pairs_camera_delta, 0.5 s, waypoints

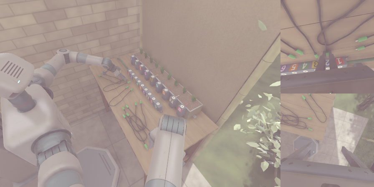R 93 278 595, 1 69 73, 60 58 -55, 128. L -148 -141 1328, 48 40 78, -48 -63 61, 12. Base. Camera 885, -1 -69 -73

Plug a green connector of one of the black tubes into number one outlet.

R: position x=+0 y=+0 z=+0 | L: position x=+0 y=-11 z=-10 rotation rx=-1.9 ry=-0.8 rz=-2.3 grip=-12 | base forward=+0 left=+0 turn_left=+0.0
